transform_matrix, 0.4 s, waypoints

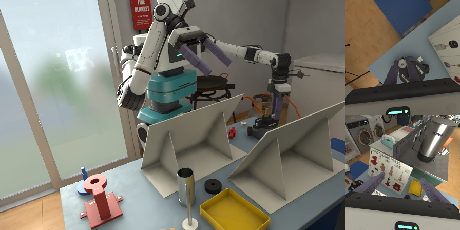R 516 -236 414, 78 11 -62, 14 -99 0, 128. L 546 189 93, 0 1 -100, 72 -69 -1, 28. Base. Camera 936 -824 574, -68 61 -41, 69 72 -8
right matrix: 0.612 0.140 0.778 0.516 0.086 -0.990 0.110 -0.236 0.786 0.000 -0.618 0.414; gripper: 0.128
left matrix: 0.694 0.720 -0.002 0.546 0.720 -0.694 0.005 0.189 0.002 -0.005 -1.000 0.093; gripper: 0.028
base: 0.000 0.000 0.000

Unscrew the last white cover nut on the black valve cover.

right matrix: 0.612 0.140 0.778 0.516 0.086 -0.990 0.110 -0.237 0.786 0.000 -0.618 0.414
left matrix: -0.120 0.993 -0.006 0.547 0.993 0.120 0.001 0.188 0.002 -0.006 -1.000 0.093; gripper: 0.022
